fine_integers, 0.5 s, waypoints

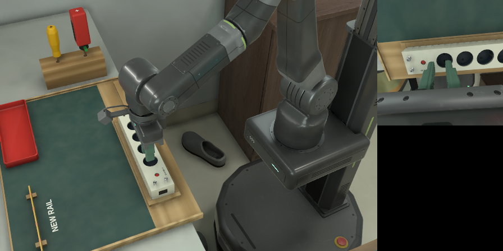R 551 19 100, 0 0 -100, -7 -100 0, 19. Camera 789 701 910, -32 -63 -71, -89 45 0
55142,1866,9957,31349,-1175,-28,1901

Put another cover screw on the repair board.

56331,8332,8380,31428,-1174,-18,1901
